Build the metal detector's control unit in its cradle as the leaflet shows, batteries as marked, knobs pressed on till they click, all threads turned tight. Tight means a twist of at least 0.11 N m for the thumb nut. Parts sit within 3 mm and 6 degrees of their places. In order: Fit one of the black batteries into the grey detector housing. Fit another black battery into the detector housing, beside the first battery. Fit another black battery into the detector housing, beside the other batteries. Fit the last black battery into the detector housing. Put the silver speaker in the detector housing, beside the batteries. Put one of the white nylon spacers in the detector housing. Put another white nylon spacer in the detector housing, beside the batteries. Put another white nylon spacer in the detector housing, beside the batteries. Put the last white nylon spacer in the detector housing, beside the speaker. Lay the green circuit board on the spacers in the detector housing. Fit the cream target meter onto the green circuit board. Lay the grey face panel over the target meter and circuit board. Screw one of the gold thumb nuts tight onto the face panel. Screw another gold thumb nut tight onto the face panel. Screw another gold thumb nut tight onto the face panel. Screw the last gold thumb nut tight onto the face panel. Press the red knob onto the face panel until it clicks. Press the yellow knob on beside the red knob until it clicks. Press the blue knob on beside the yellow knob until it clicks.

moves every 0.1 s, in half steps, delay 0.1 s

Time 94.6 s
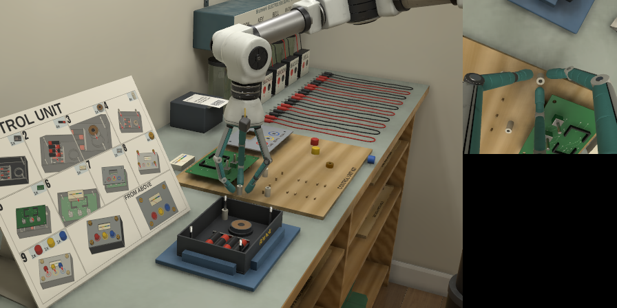C523 R511650566500600500414500552024t500482699i516509699m484509699e577556621

Ri496498500
Rt500503500i496498500m504498500
Rt500504500i496498500m504498500
Ri496498500m504498500
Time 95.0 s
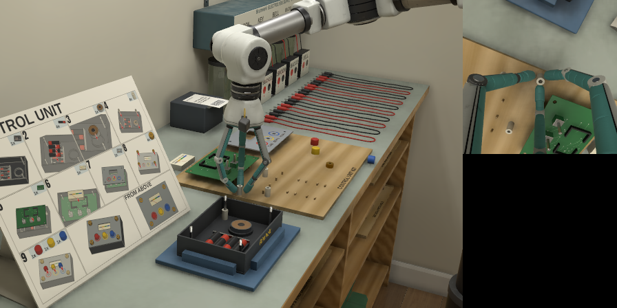C523 R511650566500600500415500552015t500486699i512507699m488507699e577556621

Rt500504500i496497500m504498500
Rt500499500i499499500m501500500
Rt500503499i495497498m505497498
Rt500508497i489494495m510494495
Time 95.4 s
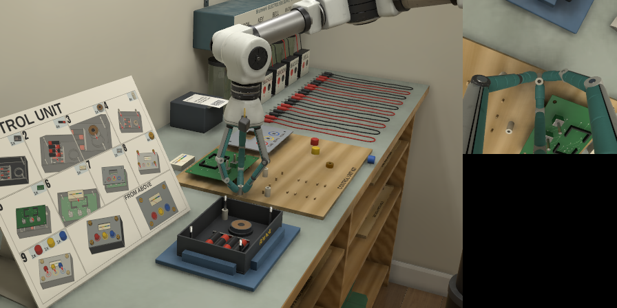C523 R511650566500600500415500552010t500488699i509505700m490506700e577556621

Rt500511496i486493494m513492494
hold
Ri488493495
Rt500509497i488492495
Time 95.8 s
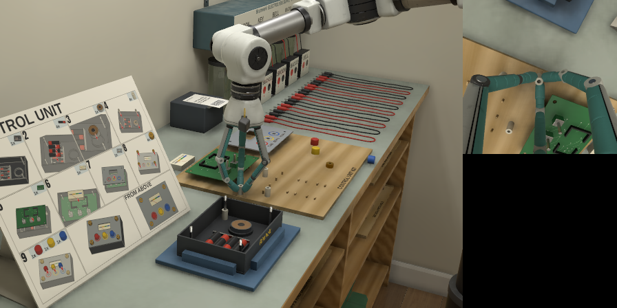C523 R511650566500600500415500552007t500489698i507505699m492505699e577556621

hold
Rt500507498i490493496m510493496
hold
R500486496
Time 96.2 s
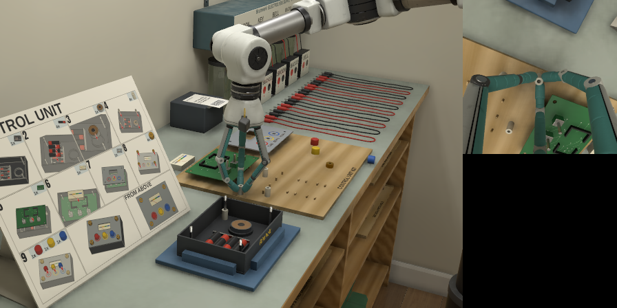C523 R511650566500600500415500552007t500489699i508505699m492505699e577556621

R499462494t500508497i490494496m509493496
R492442470500502500500
R478434433500504500500
R464438393500508500500
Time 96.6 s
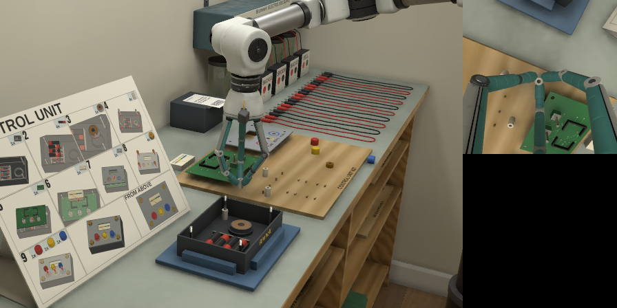C523 R510645564500600500415500553007t500489698i508505699m491505699e576554621

R454442367500510500500
R449452353500510500500
R449462349500510500500
R448474347500512500500
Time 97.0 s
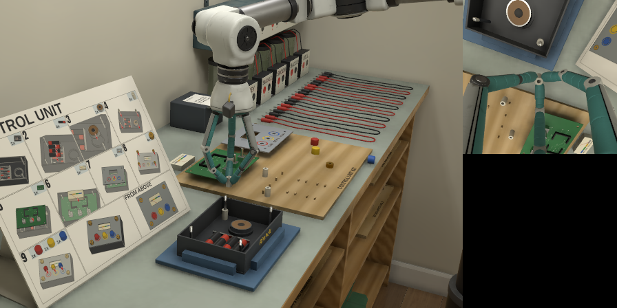C523 R503636544501600500418500557007t500489698i508505699m491505699e566551608

R447482345501512502500
R449490344501512502500
R450496346501512502500
R455498361499510503500
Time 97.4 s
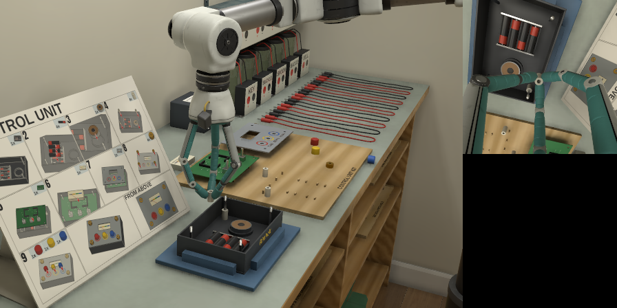C523 R494633519501600500422500562007t500489698i508505699m491505699e556550586

R464500388499508503500t500509497i489492495m511492495
R476500425499506503500
R488500459
hold
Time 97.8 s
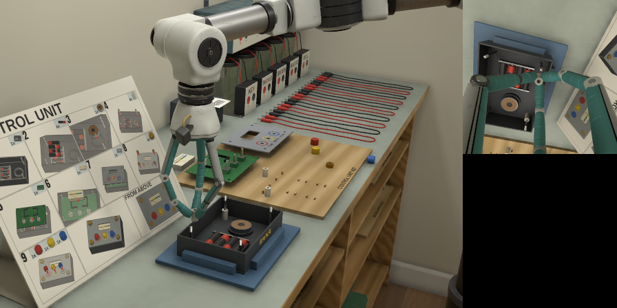C523 R488634502501600500425500566007t500489698i508504699m491505699e552550564

hold
hold
hold
hold
hold
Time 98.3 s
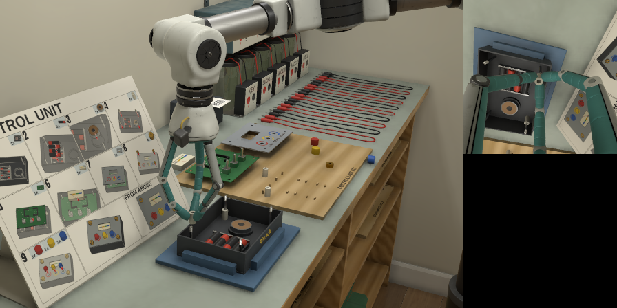C523 R488634501500600500425500566007t500489698i508504699m491505699e552550562

R502498504
hold
hold
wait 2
R502500499
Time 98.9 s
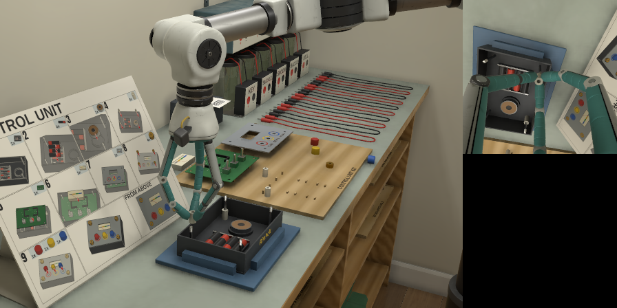C523 R488634501500600500425500566007t500489698i508504699m491505699e552550562

R500504500
R498508501
R498510501
R498510501
R500510500
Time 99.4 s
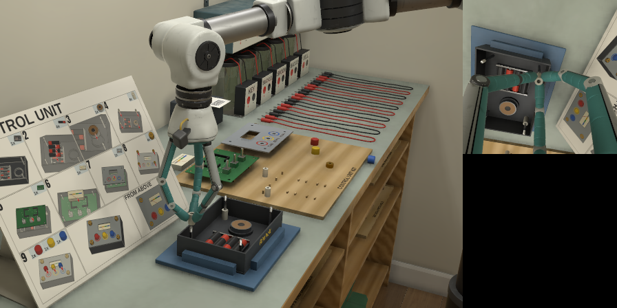C523 R487635502500600500425500566007t500489698i508504699m491505699e552550562

R502512499
R502512499
R502512499
R502512499t500510497m511491495
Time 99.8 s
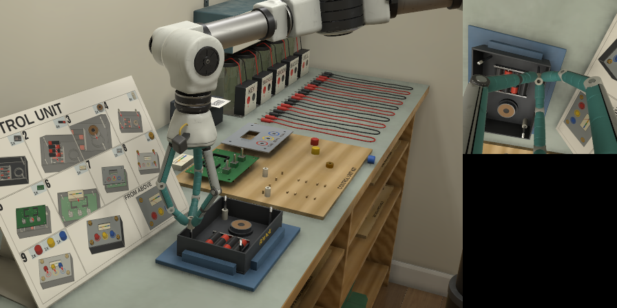C523 R487637502500600500425500566007t500489698i508504699m491505699e553551561

R502512499
R502512499
R502512499
R502512499
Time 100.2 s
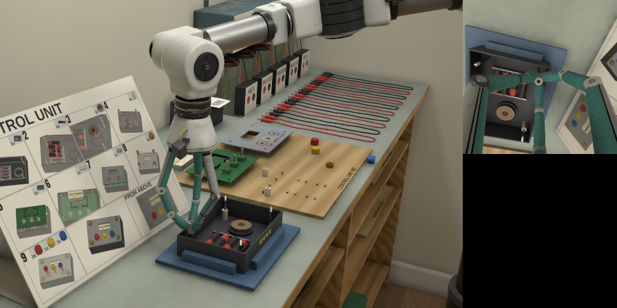C523 R487639502500600500425500566007t500489699i508504699m491504699e553553561

R502510499
hold
hold
hold
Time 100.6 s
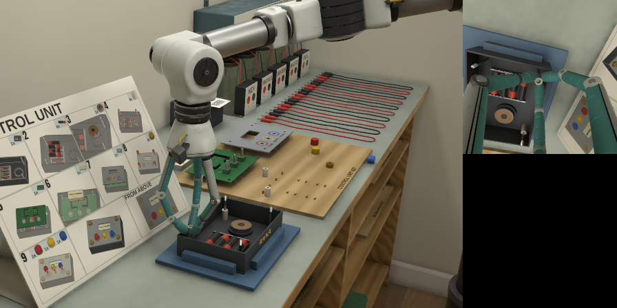C523 R487641502500600500425500566007t500489699i508504699m491504699e553554560

R503498501
hold
Rt500508497i491495496m508494496
Rt500503499i497498499m503498499
Rt500499500i501500500m499500500
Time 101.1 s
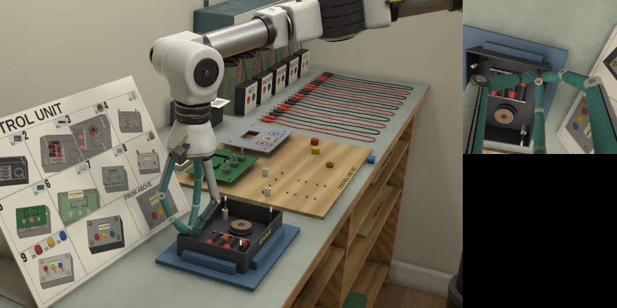C523 R487641502500600500425500566007t500489699i508504699m491504699e553554560

Rt500499500i501501500m499501500
Rt500498500i501501500m498501500
Rt500498500i502501500m498501500
hold
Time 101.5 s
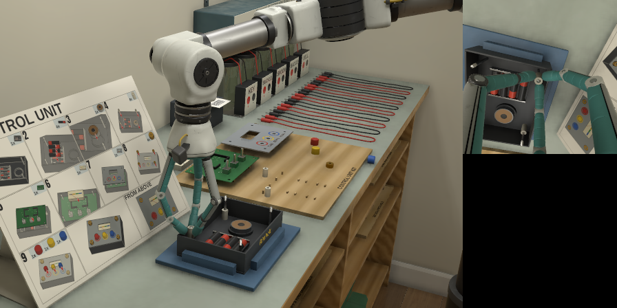C523 R487641502500600500425500566012t500486699i509505699m489505699e553554561

Ri503502500m498501500
Ri503502500m498501500
Rm499501500
R502492499
R504472504
R513452516500504500500t500497500i504503500m497502500
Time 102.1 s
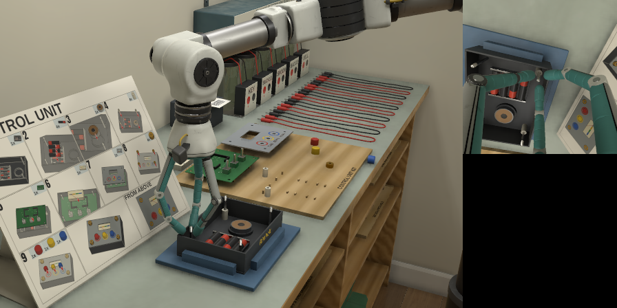C523 R487641502500600500425500566017t500485699i513507699m487507699e553554561

R535446552500512500500i503502500
R558454589500522500500
R577468623500528500500t500499500
R587482638499532498500e542500669
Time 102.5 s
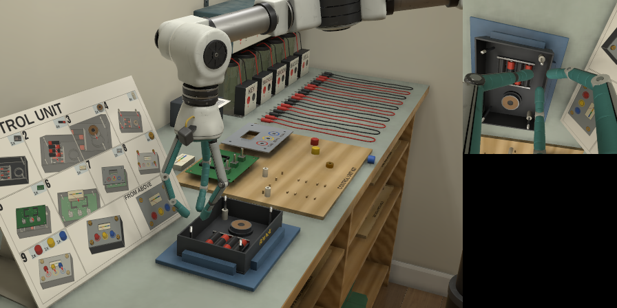C523 R491634508500600500429500570023t500482699i516509699m484509699e553550572

R591492642501534497500e558508665
R594502643501534497500m500501500e565508653
R593510641501534497500e579510648
R590514640501534497500
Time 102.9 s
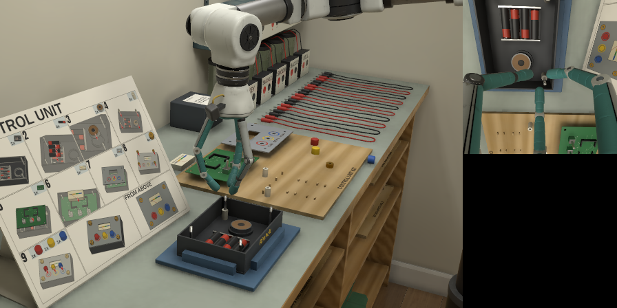C523 R505633531499600500443500582024t500482699i516509699m484509699e561550600

R589522639501534497500
R586524631501532497500
R573524611501528497500
R556518581502520499500
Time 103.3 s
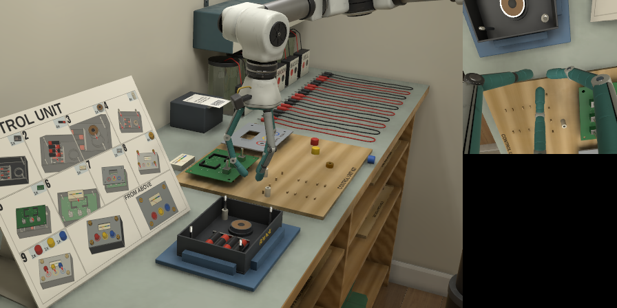C523 R519636554500600500459500591024t500482699i516509699m484510699e576551622

R533512548502512499500
hold
hold
hold
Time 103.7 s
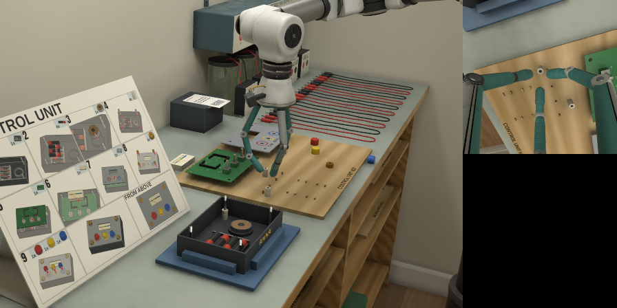C523 R526638565500600500467500595024t500482699i516509699m484510699e584552630

hold
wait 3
R500496496
hold
hold
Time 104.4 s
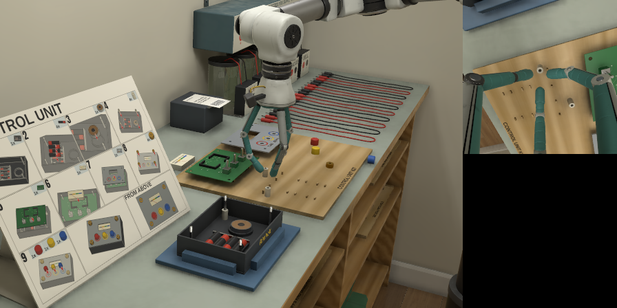C523 R526639565500600500468500595024t500482699i516509699m484510699e584552630

R501498497
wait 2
R501524497
R501548497498502501500
R501564497
R501562497
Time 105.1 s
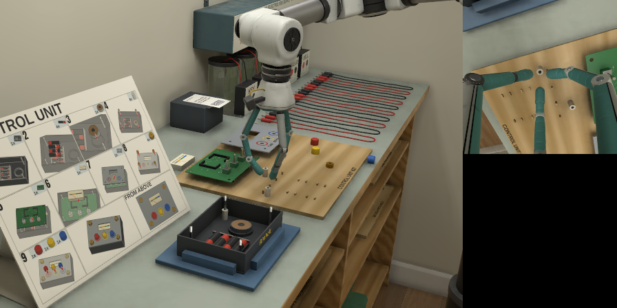C523 R526641565500600500468500595024t500482699i516509699m484510699e584553630

R501544497
hold
hold
Rt500501500i498499500m502499500
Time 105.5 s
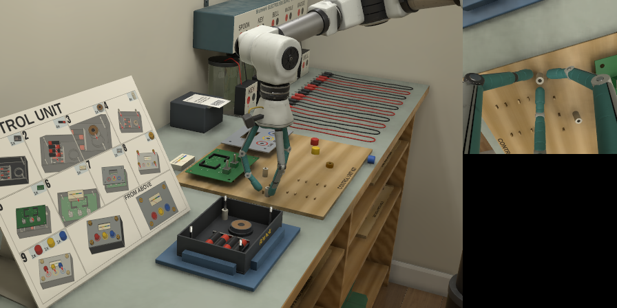C523 R526650565500600500468500595024t500482699i516509699m484510699e585558629

Rt500504500i496498500m503498500
Rm503498500
Rt500504500i496498500m503498500
Rt500504500i497498500m503498500
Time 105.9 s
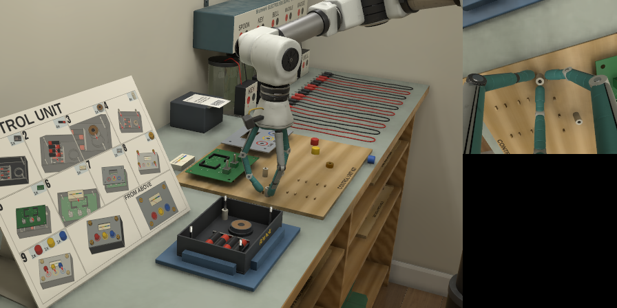C523 R526650565500600500468500595017t500485699i513507699m487508699e585558629

Ri497498500m503498500
Rt500504500i497498500m503498500
Rt500504500i496498500m504498500
Rt500501500i498499500m502499500
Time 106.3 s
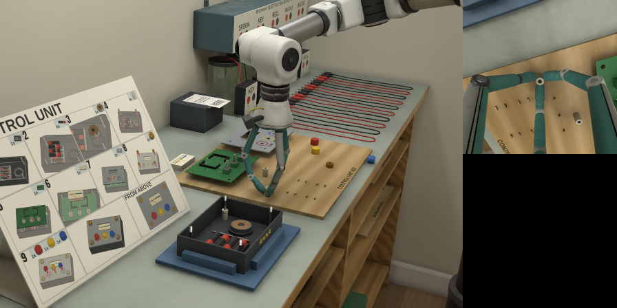C523 R526650565500600500468500595010t500489699i510506699m489506699e585558629

Rt500504498i493496497m507496497
Rt500508496i488493494m512493494
Rt500509496i486492494m513492494
hold
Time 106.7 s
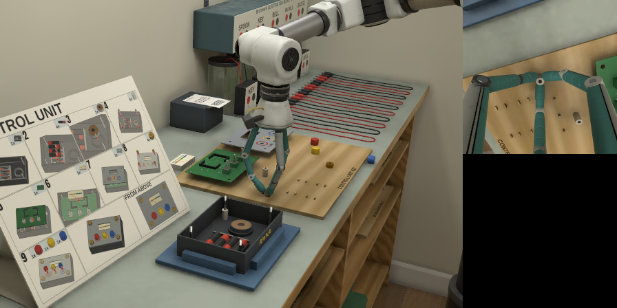C523 R526650565500600500468500595007t500490699i509505699m491505699e585558629

hold
R500472491m512494495
R496448478
R487432437
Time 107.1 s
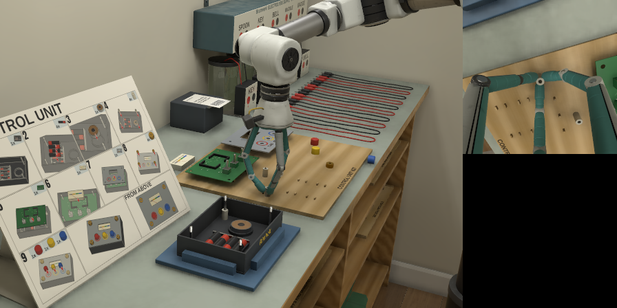C523 R526650565500600500468500595007t500490698i509505699m491505699e585558629

R479434394
R470444359
R465452341
R465462332
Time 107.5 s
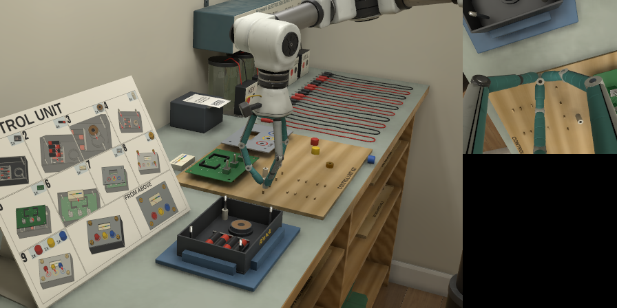C523 R523639552500600499468500595007t500490698i509505699m491505699e576554621

R464470330
R464476330
R464482330
R465488332
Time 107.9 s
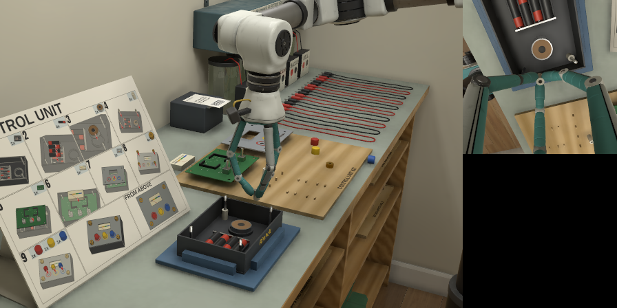C523 R517634525500600500468500595007t500490698i509505699m491505699e562553600

R467494335
R472498360
R479500392
R487500435
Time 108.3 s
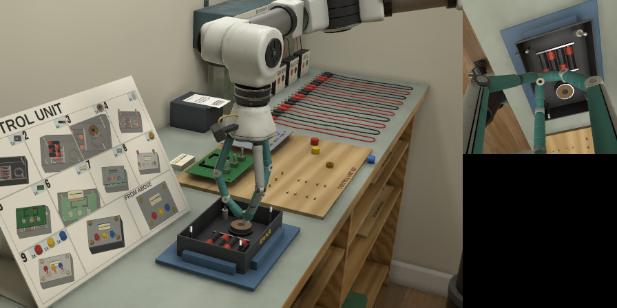C523 R511633499501600500468500595007t500490698i509505699m491505699e554553576

hold
hold
hold
hold
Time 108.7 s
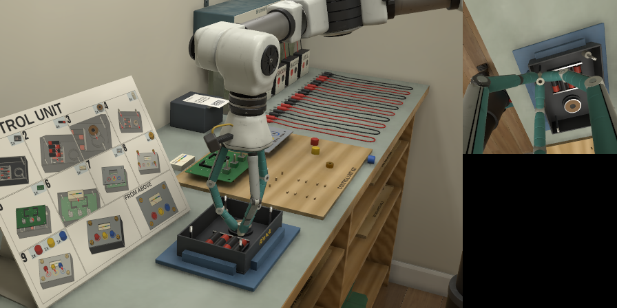C523 R509633491500600500468500595007t500490698i509505699m491505699e553553568

hold
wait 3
R503502501
R503506501
R503510501t500507498i486493494m513494495
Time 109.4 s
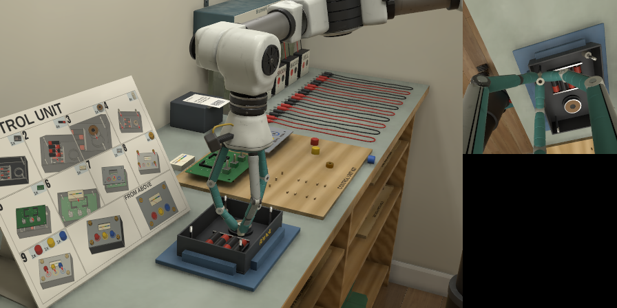C523 R509633491500600500468500595007t500490698i509505699m491505699e553553568

R503512501
R502512499
R502512499
R502512499500498500500
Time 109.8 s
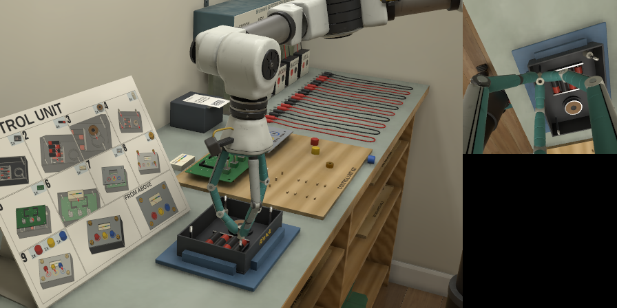C523 R509635491500600500468500595007t500490698i509504699m491505699e554554569

R502512499
R502512499
R501512497
R501512497
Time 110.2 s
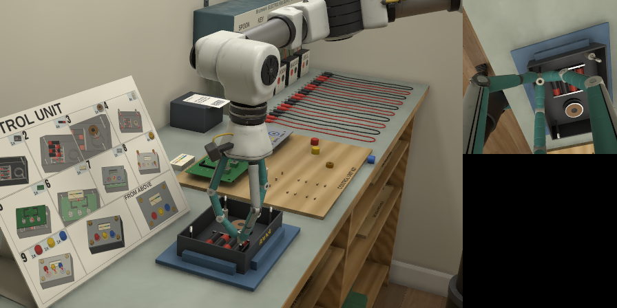C523 R509638492500600500468500595007t500490698i509504699m491505699e554555568

R501512497
R502512499
R504512498
R504510498
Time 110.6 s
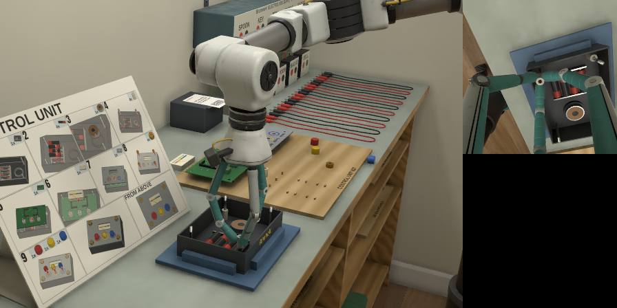C523 R509640491500600500468500595007t500490698i509504699m491505699e554556568

hold
hold
hold
hold
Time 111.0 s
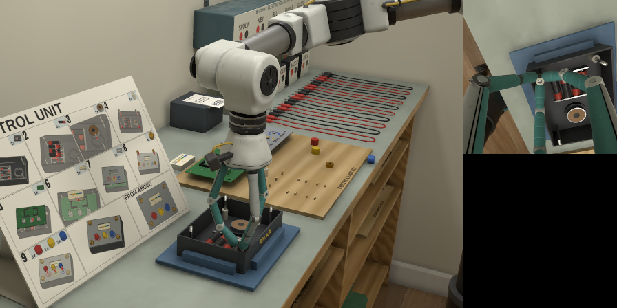C523 R509641491500600500468500595007t500490698i509504699m491505699e554557568

Rt500504499i493497497m506497498
Rt500499500i500500501m500500501
Ri501500500m499500500
Rt500498500i501501500m499501500
Rt500498500i501501499m499501499
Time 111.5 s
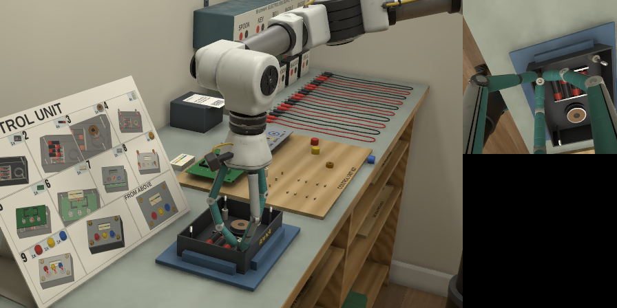C523 R509641491500600500468500595010t500489699i510505700m490506700e554557568

Rt500498500i502501500m498501500
Ri502501500m498501500
Rt500499500i502501500
Rt500498500i502501500m499501500
Rt500498501i501501500m499501500
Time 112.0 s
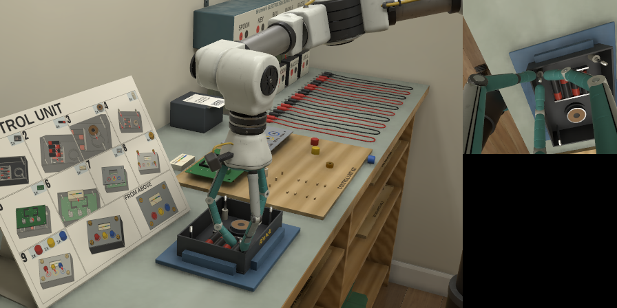C523 R509641491500600500468500595016t500486699i513507699m487507699e554557568

R502484504
R503460510500502500500
R508446538500506500500t500497500i503502500m497502500
R515446584500514500500
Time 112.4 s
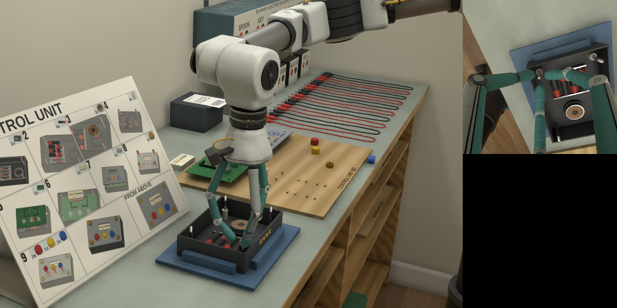C523 R509638492500600500468500595018t500484700i513508699m487508699e554556569

R522458625502520499500
R527470652502522499500m499500500
R530480662502524499500
R531488665500524500500
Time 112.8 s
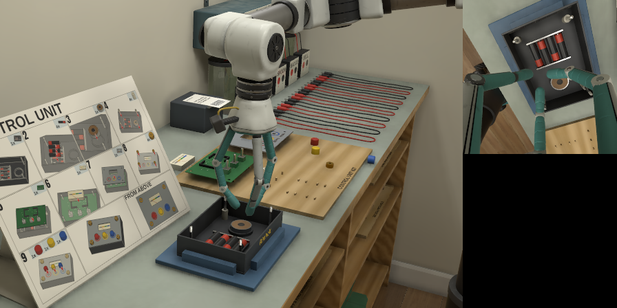C523 R512632512500600500478500598025t500481700i516509699m484510699e556552586

R531494665500526500500
R531500665499526498500
R530504664501526497500
R529510662501524497500
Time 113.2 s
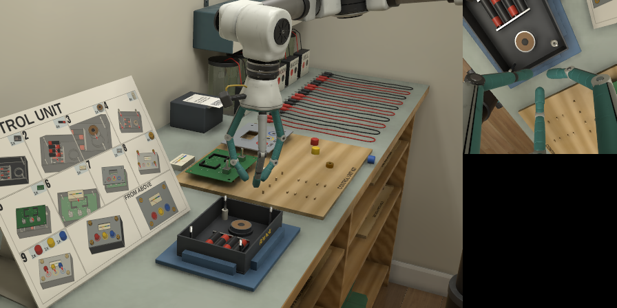C523 R517631539499600499492501600025t500481700i516509699m484509699e567551609

R529514662502524499500
R529518662502524499500
R529522660502524499500
R529526660502524499500
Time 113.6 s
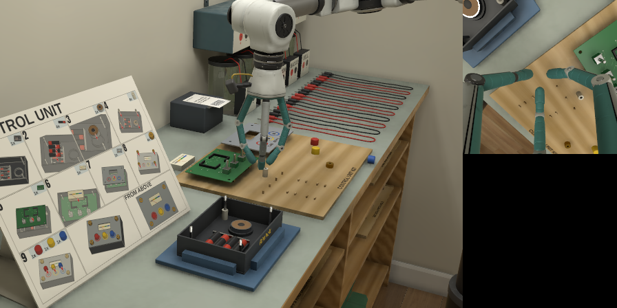C523 R522634566500600499506501600025t500481700i516509699m484509699e581551627

R525526644502522499500
R521520617500518500500
R516514577500512500500
R509506540
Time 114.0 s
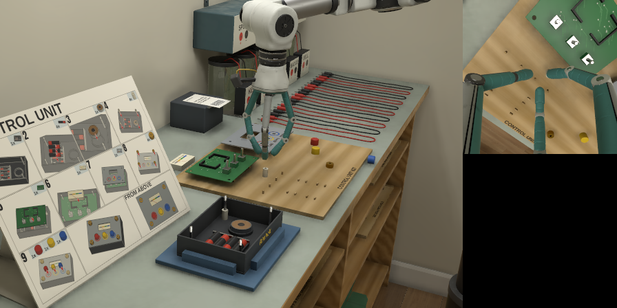C523 R526638590500600499518501598025t500481700i516509699m484509699e598551640

hold
hold
hold
hold
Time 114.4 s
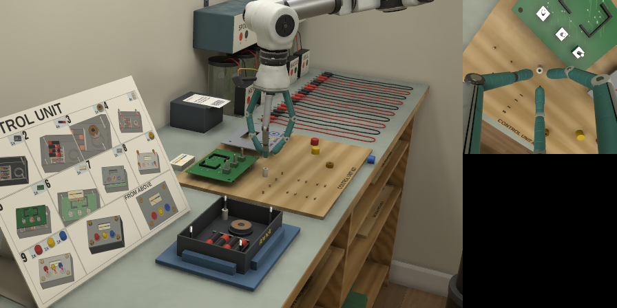C523 R526639592500600499519501598025t500481700i516509699m484509699e599551641

hold
hold
R500498496
hold
R500498496
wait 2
R501522497
R500546496502502499500
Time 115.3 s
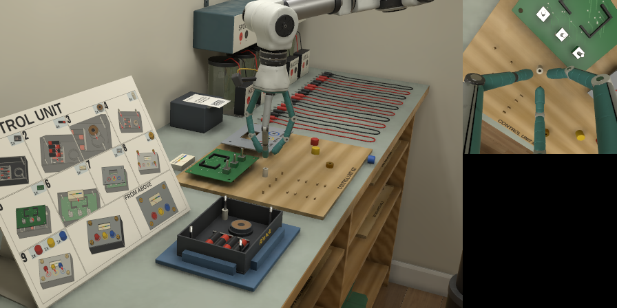C523 R526639592500600499519500598025t500481700i516509699m484509699e599551641

R502564495
R500562496
R503544496501500502500
hold
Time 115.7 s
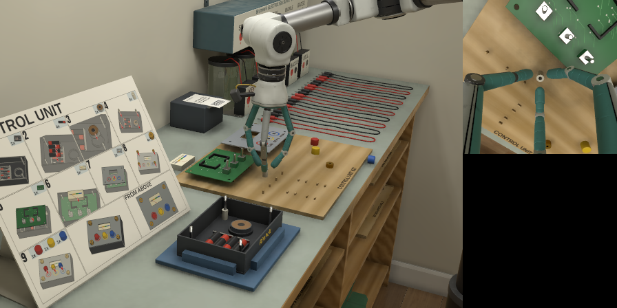C523 R526648591501600500520500598025t500481700i516509699m484509699e598555639

hold
R501500497t500503500i498499500m502499500
Rt500505500i496498500m504498500
Rt500505500m504498500
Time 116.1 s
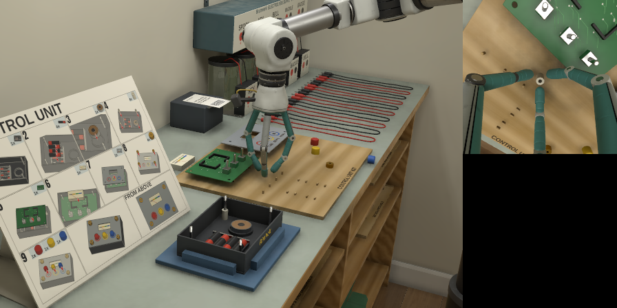C523 R526650591500600500520500598022t500483700i515509699m485509699e598556639

Rt500505500i496498500m504498500
Rt500505500i496498500m504498500
Rt500505500i496498500m504498500
Rt500505500i496498500m504498500
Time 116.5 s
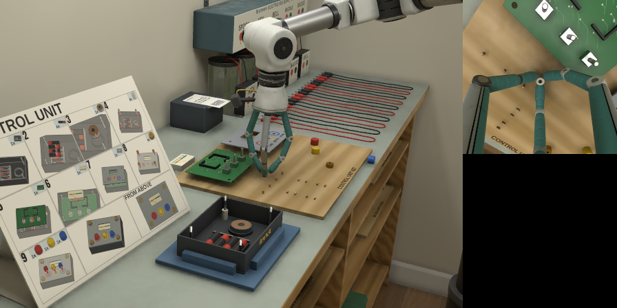C523 R526650591500600500520500598010t500490700i510506699m489506699e598556639

Rt500502499i497498499m503498499
Rt500506497i492495496m508495496
Rt500510496i487492494m514491494
Rt500511496m514492494
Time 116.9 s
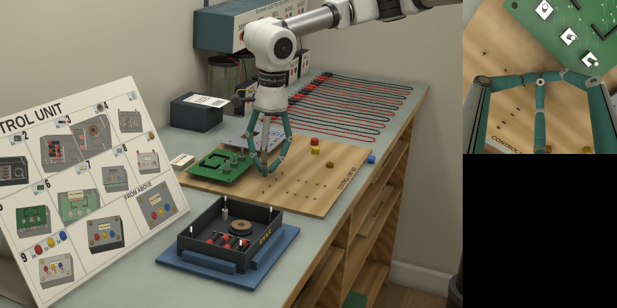C523 R526650591500600500520500598007t500492699i509505699m490506699e598556639

Rt500510496
hold
Rm514491494
hold
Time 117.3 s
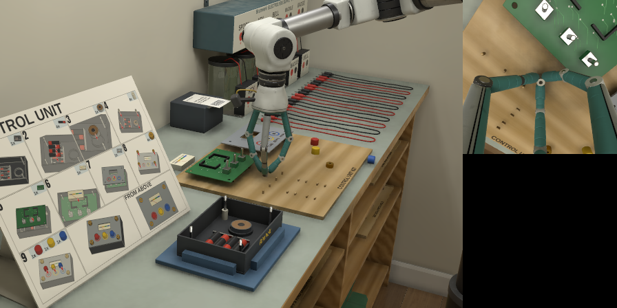C523 R526650591500600500520500598006t500492699i509505699m490506699e598556639

hold
R501476493
R501454484t500509497i487494495
R498436447
R498434407
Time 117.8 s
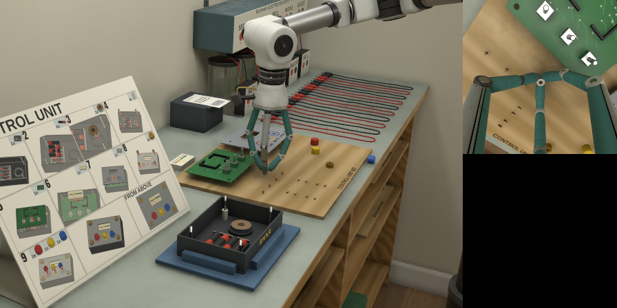C523 R526648591500600500520500598006t500492699i509505699m490506699e598555639

R497440369
R497452352
R498462344
R499470342
